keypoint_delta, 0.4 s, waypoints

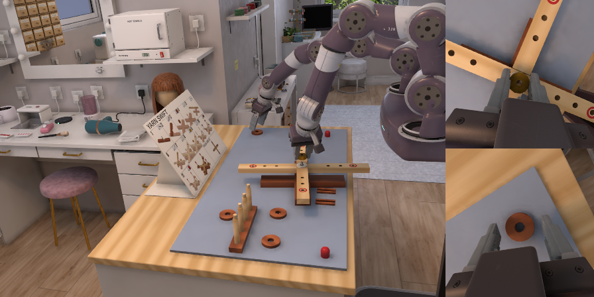R 99 653 1751, -30 93 22, 58 -1 81, 66. L 215 582 1249, -4 88 47, 100 0 8, 30. Base. Camera 703, -3 40 92, 100 8 0

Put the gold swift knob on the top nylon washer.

R500500500 L498515499474500497534500503 B500500500
